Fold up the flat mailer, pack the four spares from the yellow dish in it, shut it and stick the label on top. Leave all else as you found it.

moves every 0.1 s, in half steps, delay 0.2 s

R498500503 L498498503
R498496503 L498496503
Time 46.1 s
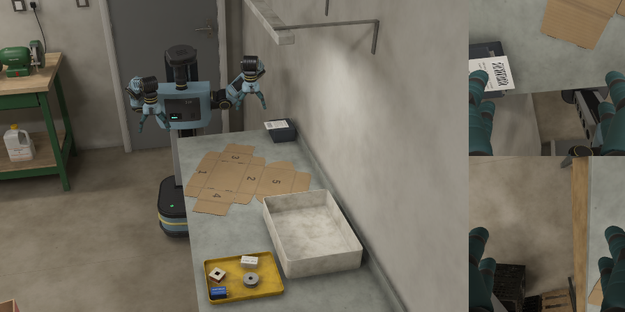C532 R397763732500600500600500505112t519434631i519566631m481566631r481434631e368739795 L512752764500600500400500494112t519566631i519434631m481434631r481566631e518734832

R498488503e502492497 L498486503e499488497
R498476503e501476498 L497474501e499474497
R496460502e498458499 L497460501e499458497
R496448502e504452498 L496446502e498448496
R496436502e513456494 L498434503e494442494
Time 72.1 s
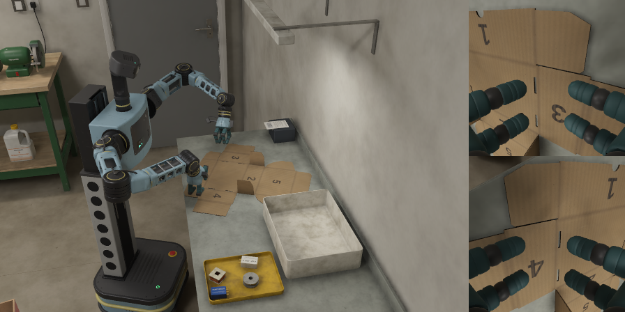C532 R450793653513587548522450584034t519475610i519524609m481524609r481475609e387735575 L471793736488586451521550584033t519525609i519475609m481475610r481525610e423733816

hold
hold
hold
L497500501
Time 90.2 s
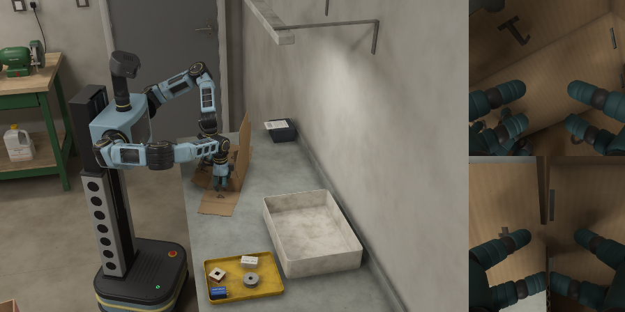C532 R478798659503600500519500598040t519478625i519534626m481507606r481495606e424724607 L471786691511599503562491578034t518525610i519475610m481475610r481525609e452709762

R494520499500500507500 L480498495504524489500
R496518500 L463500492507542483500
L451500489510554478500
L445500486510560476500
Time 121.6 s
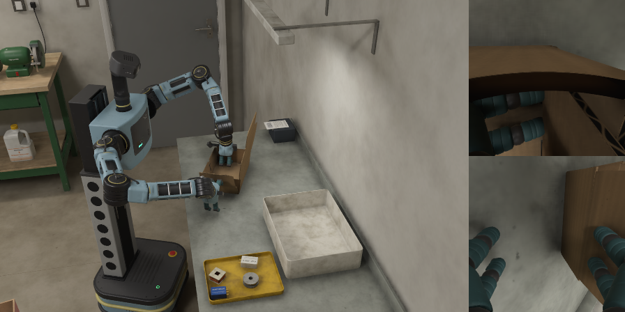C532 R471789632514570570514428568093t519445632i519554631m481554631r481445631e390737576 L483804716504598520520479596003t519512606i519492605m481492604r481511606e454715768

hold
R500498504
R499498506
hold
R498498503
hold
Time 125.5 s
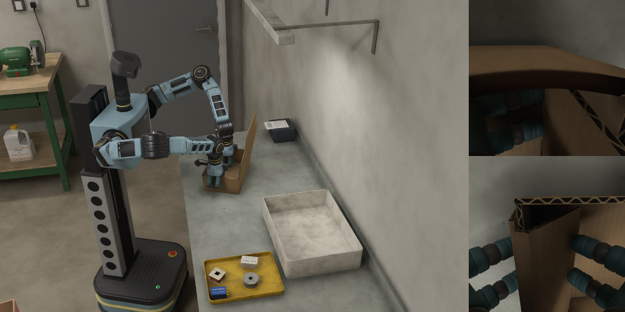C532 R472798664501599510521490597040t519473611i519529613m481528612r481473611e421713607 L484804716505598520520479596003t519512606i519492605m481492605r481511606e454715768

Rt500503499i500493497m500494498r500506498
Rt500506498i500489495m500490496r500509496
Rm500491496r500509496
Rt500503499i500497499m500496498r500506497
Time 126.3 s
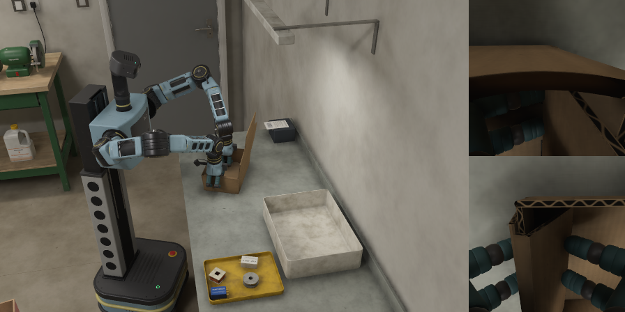C532 R471798663501600509521491597031t519476610i519523611m481522609r481476610e421712608 L483804717504598520520479596003t519512606i519492605m481492605r481511606e454715768

R497512489487500502500t500515491i500478485m500481488r500523484
R495514488484500504500t500514491i500480485m500482487r500522484 Lm500511491r500484483
R496514491482500503500t500515490i500484486m500484488r500522483
R497512494482500503500t500513491i500489492m500489494r500519487
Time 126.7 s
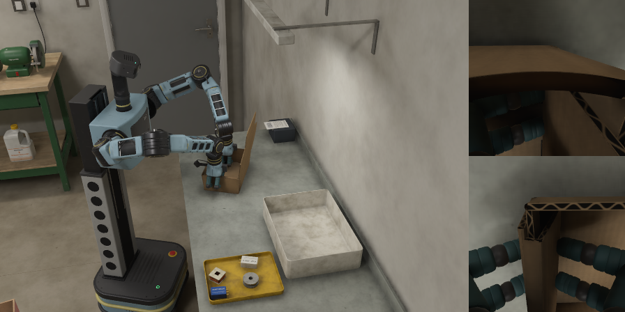C532 R471799662500600505522495598011t519484607i519511605m481511604r481484606e422712609 L483804717504598520520479596003t519512606i519492605m481492605r481511606e454715768

R497510494482500503500
R497510494482500503500
R496512491481498505500
R497512489481500505500i500490493m500490495r500517486
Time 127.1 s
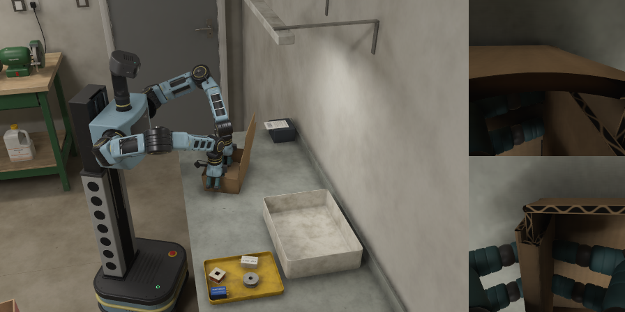C532 R470801660498600495522505597006t519488606i519509603m481509603r481488605e423712613 L483804717505598521519479596003t519512606i519493605m481492605r481511606e454715768

R495512488481500505500
hold
R496512491495500501500
R497510494510500499500t500511491i500490496m500490498r500517485
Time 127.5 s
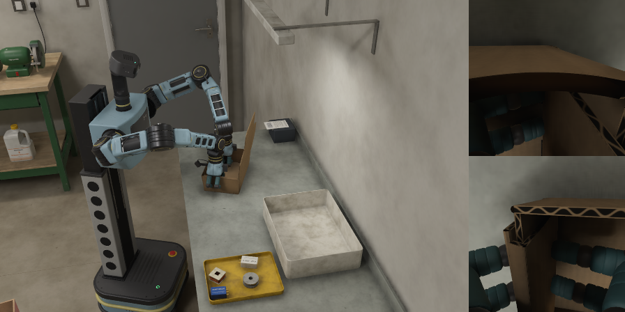C532 R470801660496599486521515597006t519488606i519510602m481510602r481488606e425711617 L483804717505598521519479596003t519512606i519492605m481492605r481511606e454715767

R498510496518500497500
hold
R498510496507500500500
hold
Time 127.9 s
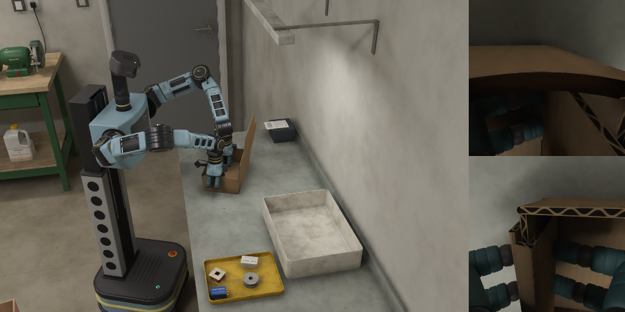C532 R470801660498600493522507597005t519489606i519510603m481510603r481489606e424711614 L483804717505598521519479596003t519512606i519493605m481492605r481511606e454715768

hold
R498514499502500501500
R499516502504500500500t500508493i500492497m500493499r500513488
R499520502t500504497i500495497m500494497r500509494
R499524502t500502498i500497499m500496499r500506496e508508510
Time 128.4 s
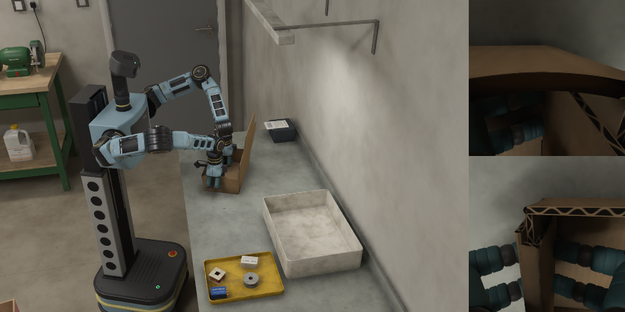C532 R470801660498600494522506597005t519489606i519510603m481510603r481489605e424711613 L483804717505598521519479596003t519512606i519492605m481492605r481511606e454715768

R499530502t500501499i500499501m500498501r500505498
R498536499t500501499i500501502m500500502r500504499
R498540499t500501500i500502503m500501503r500503500
R498534499i500502503m500501503r500503500
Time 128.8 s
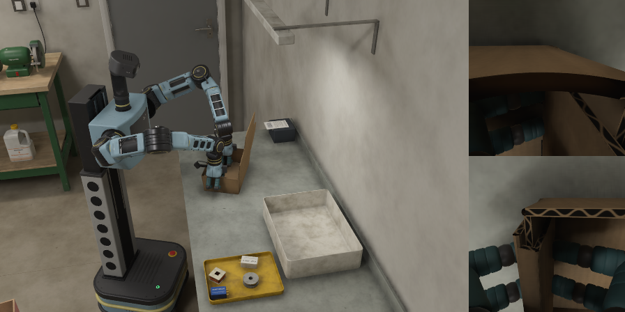C532 R470801660499600496522504598007t519487606i519510602m481510602r481487604e424711613 L483804717505598521519478596003t519512606i519493605m481492605r481511606e454715768

R498526499t500501500m500501502r500503500
R498528499t500500501i500501502m500501502r500502501
Ri500501501
hold
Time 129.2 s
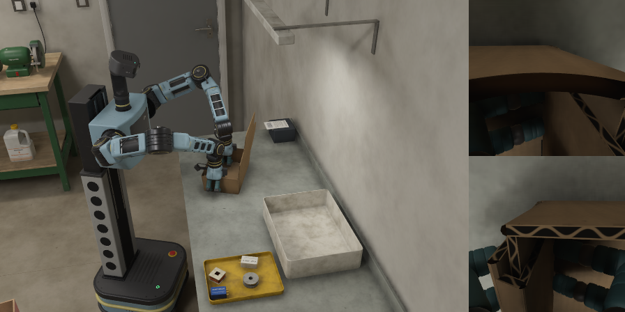C532 R470805660499600496522505598010t519486606i519513606m481512605r481486606e425713615 L483804717505598521519478596003t519512606i519493605m481492605r481511606e454715767

hold
Ri500501500
hold
Rr500503499
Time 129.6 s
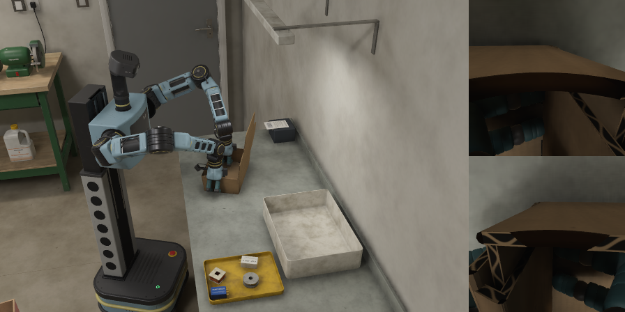C532 R470805661498600494521506597012t519485608i519513606m481512606r481485607e425713615 L483804717505598521519478596003t519512606i519493605m481492605r481511606e454715767

hold
Rm500501500
R499512497t500501500r500502499 Lt500496497i500507494m500505496r500491492
R498496496t500501500m500499500r500501500 L499498497t500501500i500501500m500501500r500501500
R499488495t500498500i500502500m500502500r500498500 L499496497t500502500i500498500m500498500r500502500
R499484495t500496500i500504500m500504500r500496500 L498492499t500504500i500496500m500496500r500503500
R499466497t500491500i500509501m500510501r500492500 L496474500t500509501i500486501m500487501r500509501
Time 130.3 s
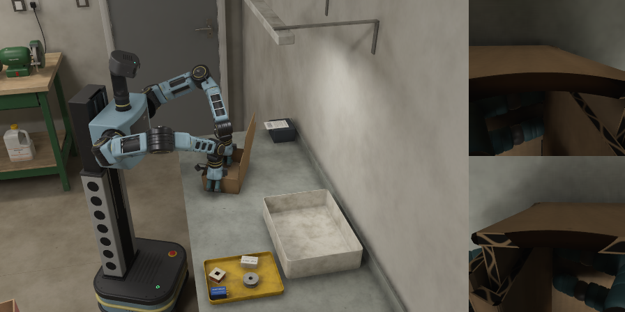C532 R470805661498600494521507597013t519484608i519514606m481513606r481484608e425713615 L483804716505598521520478596006t519514607i519492606m481492605r481513606e454715767

R498438499t500492501i500508502m500510502r500492501 L495442501t500512502i500483502m500483503r500512502
R497414501505500499500t500495501i500506502m500508502r500495501 L496414502487502502500t500507502i500483503m500483504r500513503
R497400498508500498500i500504502m500504502 L498400503465502507500i500493502m500487503r500510502
R507410488510500499500r500499501 L513410510457502510500i500498502m500491502r500503501
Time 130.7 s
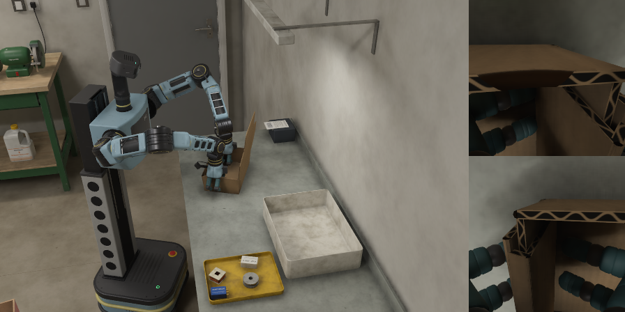C532 R470801660498600495521505598028t519477608i519521607m481520607r481478608e423711614 L483800716505598521520479596025t519522608i519481607m481481607r481520607e453713769

R528436465m500501501 L540436519i500499501m500497501r500501500
R537464457m500501501 L550464522484500504500m500499500r500500501
R528486465 L539486513r500500501
R513496482 L516496505500500500500m500500499r500499500
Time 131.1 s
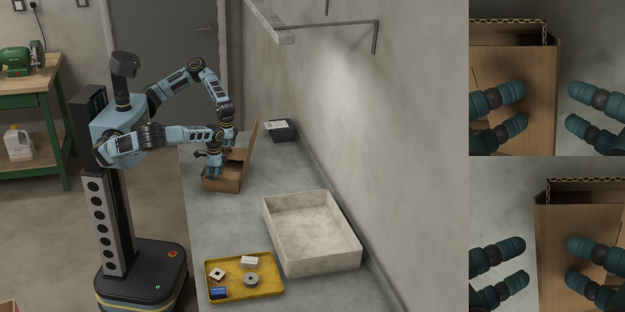C532 R472784658499600500521500598033t519475609i519525609m481524609r481475609e418706609 L486784718501600501521499598034t519525609i519475609m481474610r481525609e448712782

Lr500500499
Lm500499500
Lm500500501
hold
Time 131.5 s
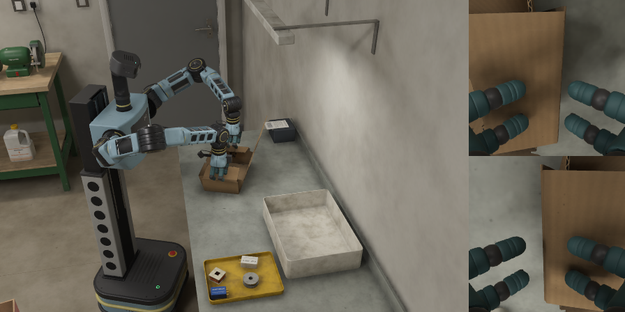C532 R475783654499600501521500598033t519475609i519525609m481525609r481475609e418707608 L490783719500600500521500598034t519525609i519475609m481475609r481525609e448712782

L500500500
R499502497
hold
Rm500501501
Lm500499500
R498502499
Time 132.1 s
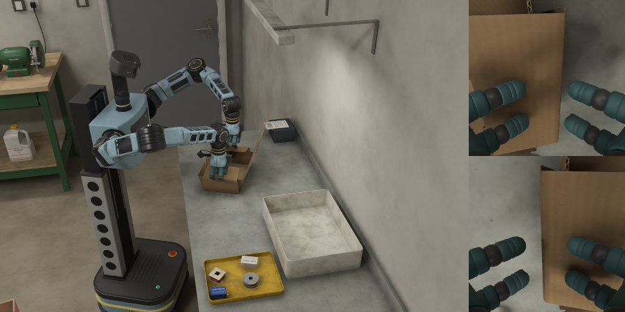C532 R475783654499600500521500598033t519475609i519525609m481525609r481475609e418707608 L490783719500600500521500598034t519525609i519475609m481475610r481525609e448712782

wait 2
R499510497500498500500 L496498502490498501500t500502502i500498502m500498502r500502502
R500518496500496500500 L494496506479496504500m500497502
R499524495 L494500506458496508500i500498502
R499530495i500501501 L496508500441498514500i500499501m500499501
R499530495i500502502m500503503 L491514495428500516500
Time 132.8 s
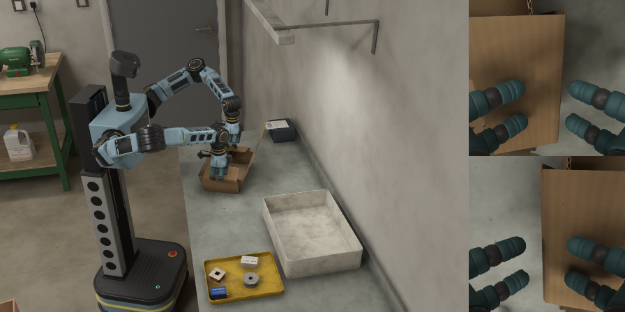C532 R476784654500600501520499598033t519475609i519524608m481524608r481475609e418707608 L489783719500600496521504598036t519526610i519474610m481474611r481526610e448713784

R500530493i500503504m500504505 L487516490421500516500
R498530492i500504505m500506506 L484514488418500517500m500501500
Ri500505506m500506507 L481514484418500517500
Ri500506507m500507508 L481512482425500514500
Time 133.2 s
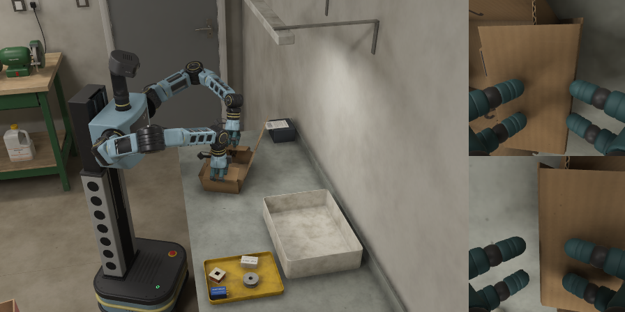C532 R476785655500600502520498598031t519475609i519522605m481522605r481475609e419708607 L488784719492591460518541589037t519526611i519473611m481473611r481527611e443723798

Ri500507508m500508509 L481510484435498513500
Ri500508509m500509510 L481508484445498511500m500500499
Ri500509509m500510510 L483508485457498510500
Ri500510510m500511511 L487510487481500505500
